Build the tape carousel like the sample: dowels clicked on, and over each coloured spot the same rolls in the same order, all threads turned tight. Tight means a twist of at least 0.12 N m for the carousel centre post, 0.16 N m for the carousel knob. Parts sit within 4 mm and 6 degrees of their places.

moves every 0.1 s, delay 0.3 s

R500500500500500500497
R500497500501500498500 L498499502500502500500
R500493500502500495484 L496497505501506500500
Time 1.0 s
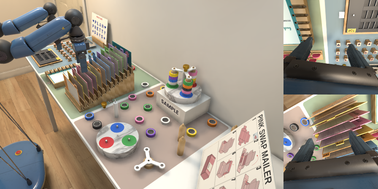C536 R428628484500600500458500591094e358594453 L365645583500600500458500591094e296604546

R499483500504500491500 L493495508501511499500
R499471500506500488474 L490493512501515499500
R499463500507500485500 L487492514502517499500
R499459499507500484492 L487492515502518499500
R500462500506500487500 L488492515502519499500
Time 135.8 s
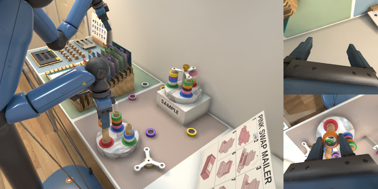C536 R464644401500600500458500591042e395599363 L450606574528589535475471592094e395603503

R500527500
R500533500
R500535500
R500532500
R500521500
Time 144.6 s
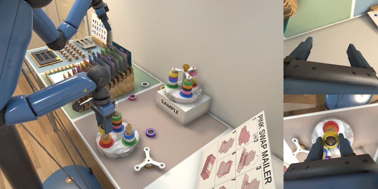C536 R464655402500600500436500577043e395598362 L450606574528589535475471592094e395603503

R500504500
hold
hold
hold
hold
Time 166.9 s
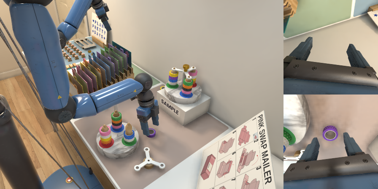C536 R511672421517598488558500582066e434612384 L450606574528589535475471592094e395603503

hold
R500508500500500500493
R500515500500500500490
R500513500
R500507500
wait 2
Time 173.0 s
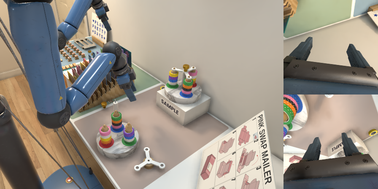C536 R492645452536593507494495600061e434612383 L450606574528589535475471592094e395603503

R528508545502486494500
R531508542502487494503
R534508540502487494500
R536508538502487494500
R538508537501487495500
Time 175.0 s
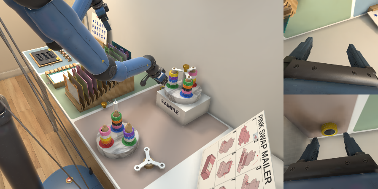C536 R534671509545581537437500577067e464597426 L450606574528589535475471592094e395603503

R500514499
R500507500
hold
hold
hold
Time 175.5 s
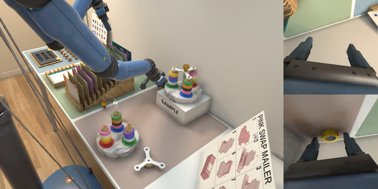C536 R534677509545581537437500577067e466595428 L450606574528589535475471592094e395603503

R500501499
R500501500500500500478
hold
hold
hold
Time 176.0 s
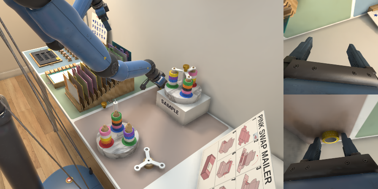C536 R534677509545581537437500577042e466595428 L450606574528589535475471592094e395603503

R500500499500500500496
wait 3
R491496491500501500500
R481491481500503500500
R472488473500505499500
R467485467500506499500
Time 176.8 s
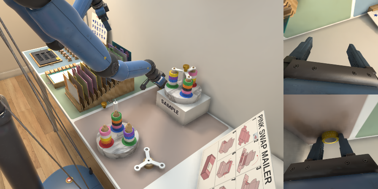C536 R533676508545581537437500578042e464597426 L450606574528589535475471592094e395603503

R465484464500506500500
R466484465500506500500
R467484465500506500500
R467485465500506500500
R469485463500506500500
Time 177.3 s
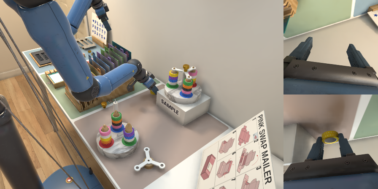C536 R515668491549581532445500584042e446609404 L450606574528589535475471592094e395603503

R471484460500507500500
R474483458500507500500
R477484457500507500500
R481484455500507500500
R484484454500506500500
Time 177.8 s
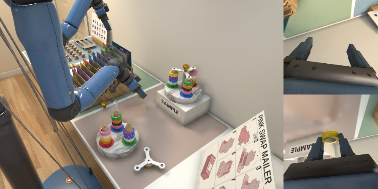C536 R499660470552581526456500590042e434612382 L450606574528589535475471592094e395603503

R488484452499506500500
R492484451499507499500
R494484451500507499500
R497484451500506500500
R498485451500506500500
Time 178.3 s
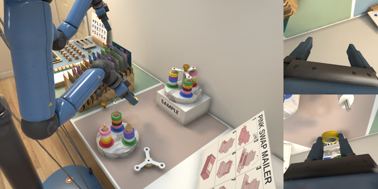C536 R490651444555581520467500594042e424607360 L450606574528589535475471592094e395603503

R498485451500507500500
R498486451499508499500
R498488453499508499500
R499496462
R500503474
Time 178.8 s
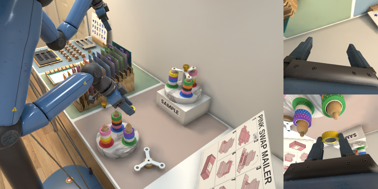C536 R489642417557581513479500598042e405597347 L450606574528589535475471592094e395603503

R500504487
hold
hold
hold
hold
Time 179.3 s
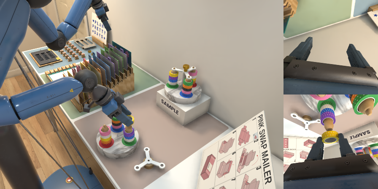C536 R488642404558581510483500599042e389591352 L449606574528589535475471592094e395603503

hold
R499508500
R499516500
R500520500
R500521500
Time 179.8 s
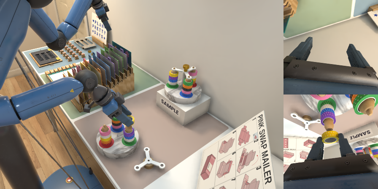C536 R488644404558581510483500599042e389591352 L450606574528589535475471592094e395603503

R500516500
R500508500500501501512
R500503500
R500501500500500500500
hold
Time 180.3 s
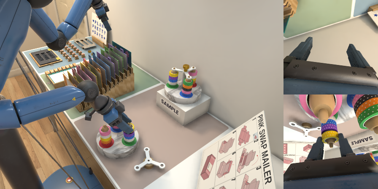C536 R488653404558581510483500599042e390592353 L450606574528589535475471592094e395603503

hold
hold
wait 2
R500486500
R499472502
R496469509500499501500
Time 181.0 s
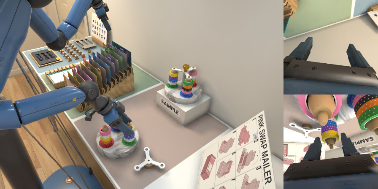C536 R488653404558581510483500599054e390592353 L450606574528589535475471592094e395603503

R494473516499498503500
R494485519497495506500
R493496520495491509500
R490502526495489511500
R487505532495489512497
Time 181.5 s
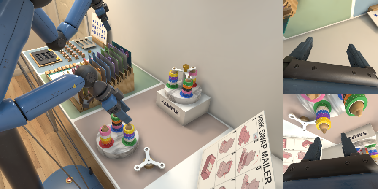C536 R486640410553584510479501598054e398595348 L450606574528589535475471592094e395603503

R485506534494490513497
R485506534494490513500
R486506533495489512500
R486505533495489512500
R486505533494490513500
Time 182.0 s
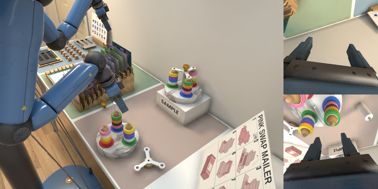C536 R479642427531595509460505591054e417605358 L450606574528589535475471592094e395603503

R487505531494490513500
R489504525495489512500
R490505519496490511500
R492510518497494508500
R494514517
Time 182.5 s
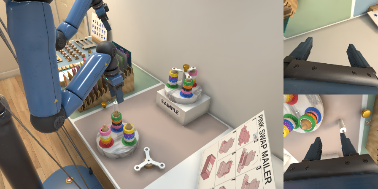C536 R472645444507600503441502581051e430611376 L450606574528589535475471592094e395603503

R496509511500499501500
hold
R500500500
hold
R500501500500500500493
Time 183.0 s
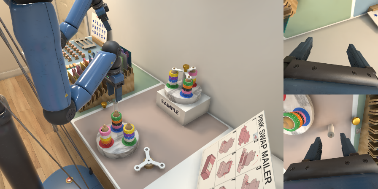C536 R469650451500600500436500577051e434612382 L450606574528589535475471592094e395603503

R500508500
R500516500500500500486
R500520499
R500520499500501500484
R500514499
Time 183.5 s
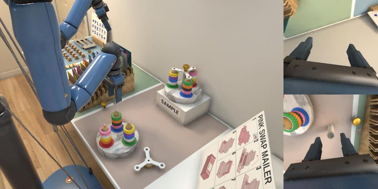C536 R469653451500600500436500577050e434612381 L450606574528589535475471592094e395603503

R500508500
hold
hold
R499499500500499500480
R499500500
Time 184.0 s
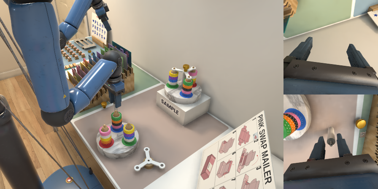C536 R469660451500600500437500577034e433612380 L450606574528589535475471592094e395603503

hold
hold
R500501500500501500492
hold
hold
R505484496
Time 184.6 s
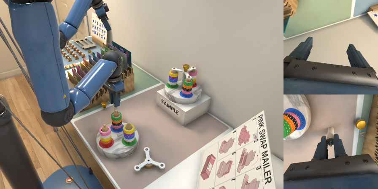C536 R469660451500600500436500577021e433612380 L450606574528589535475471592094e395603503

R511467490501499500500
R521465481503497501500
R530472472504495502500
R534476466505495499500
R535478464505495495500
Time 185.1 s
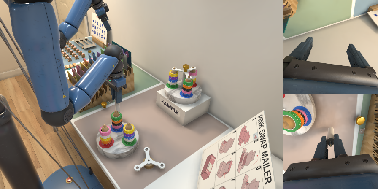C536 R474649446499600502435498576021e432612380 L450606574528589535475471592094e395603503

R531480465501495492500
R524481468498494490500
R510485474497491491500
R497491479497488494500
R489494482498484497500
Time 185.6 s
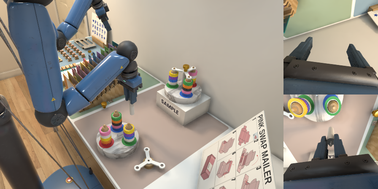C536 R491637428507599508427500568021e428611380 L450606574528589535475471592094e395603503

R485495483498482499500
R482496483498481499500
R480497483498481500500
R480497484497482500500
R481499486497482500500
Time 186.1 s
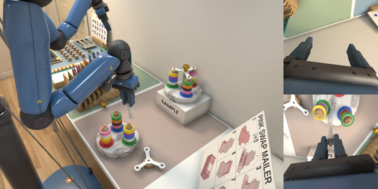C536 R485634417511599507410507543021e418609374 L450606574528589535475471592094e395603503

R485501490497484501500
R490505492497487502500
R493515494496492505500
R495524495495497507500
R497528497497499505500
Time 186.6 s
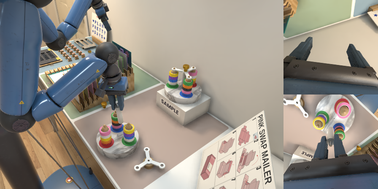C536 R476634411508600505401507513021e409606369 L450606574528589535475471592094e395603503

R499527499499500503500
R500516500
hold
hold
hold
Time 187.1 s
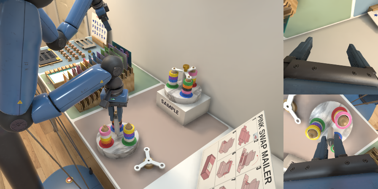C536 R475647409500600500400500509021e408606369 L450606574528589535475471592094e395603503

R500500500
R500502500
R499504500
R499505501
R500505501
R500505500
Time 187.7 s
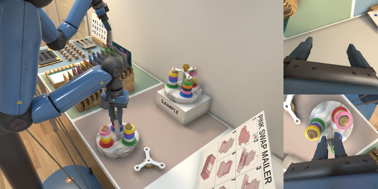C536 R475648409500600500400500510021e408606369 L450606574528589535475471592094e395603503

R500504500
R500503500
hold
hold
R500500500500521500490
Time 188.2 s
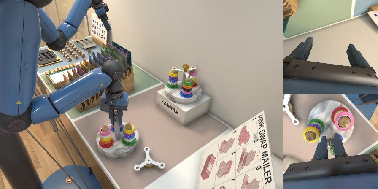C536 R475651410500600500400500510021e408606368 L450606574528589535475471592094e395603503

R500500500500542500500
R500500500500550500500
R500500500500550500500
R500500500500550500500
R500500500500551500500
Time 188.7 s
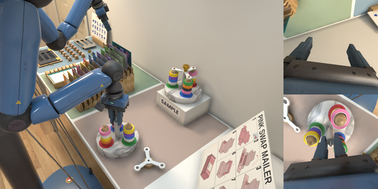C536 R475651409500600500413500548021e407605368 L450606574528589535475471592094e395603503

R500500500500551500500
R501500500500550500500
R501500500500550500500
R501500500500550500500
R501500500500550500500
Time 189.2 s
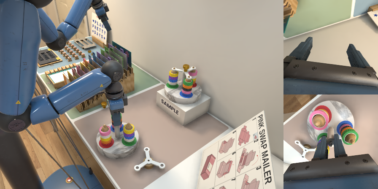C536 R475651410500600500490500600021e407605368 L450606574528589535475471592094e395603503

R500500500500550500500
R500500499500551500500
R500500499500551500500
R500500499500550500500
R500500499500550500500
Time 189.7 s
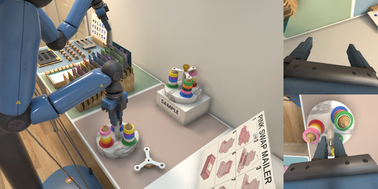C536 R475651410500600500576500565021e408605368 L450606574528589535475471592094e395603503

R500500499500550500500
R500500499500550500500
R500500499500550500500
R500500499500547500500
R500500499500530500500
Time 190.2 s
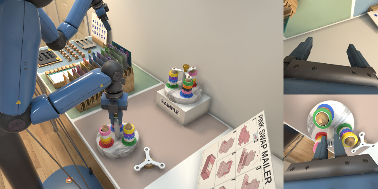C536 R475651410500600500597500475021e408605368 L450606574528589535475471592094e395603503

hold
hold
hold
R500500499500498500511
R500500499500493500500
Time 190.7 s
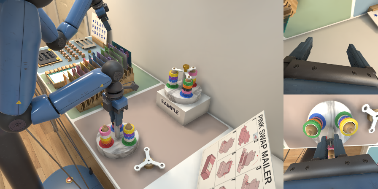C536 R475651410500600500569500428021e408605368 L450606574528589535475471592094e395603503

R500500499500475500500
R500500499500455500500
R500500500500447500500
R500500500500446500500
R500500500500446500500
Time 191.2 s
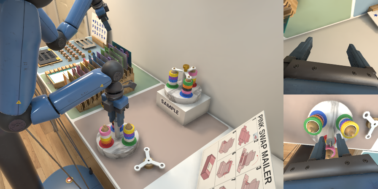C536 R475651409500600500591500458032e408605368 L450606574528589535475471592094e395603503

R499500500500446500500
R499500500500446500500
R500500500500446500500
R500500500500446500500
R500499500500445500500
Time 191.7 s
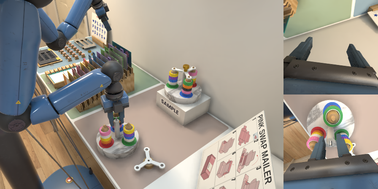C536 R475651409500600500582500557032e407605368 L450606574528589535475471592094e395603503

R500499500500446500500
R500500500500446500500
R500500500499446500500
R500500500499446500500
R500500500500445500500
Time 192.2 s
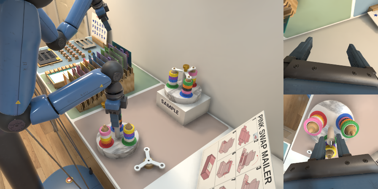C536 R475651409500600501493500600032e407605368 L450606574528589535475471592094e395603503

R500500500500445500500
R500500500500446500500
R500500500500446500500
R500499500500446500500
R500499500500446500500
